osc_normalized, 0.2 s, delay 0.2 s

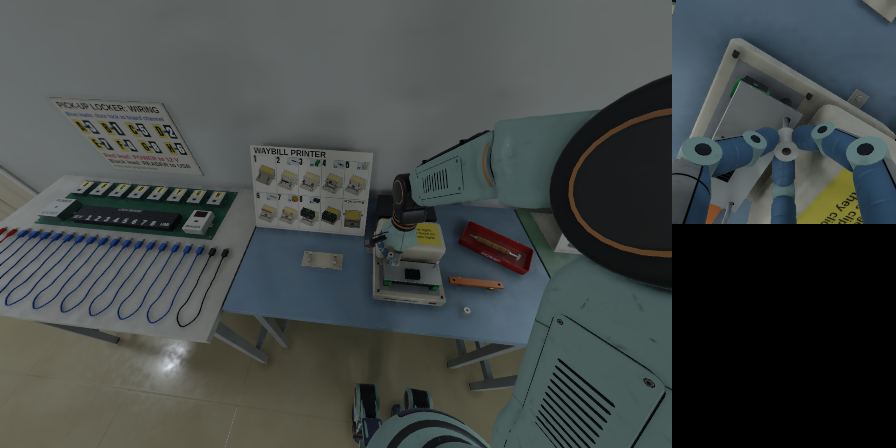R 400 88 130, 0 0 -100, 100 -1 0, 12, tips 0 -13 146, 13 8 146, -12 7 146. Base. Camera 50 217 692, 63 6 -78, 9 -100 0

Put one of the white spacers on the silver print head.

[0.000, 0.000, -0.031, 0.000, 0.000, 0.000, 1.00, 0.000, 0.000, 0.000, 0.000, 0.000, 0.000, 0.000, 0.000, 0.000, 0.000, 0.000, 0.000]
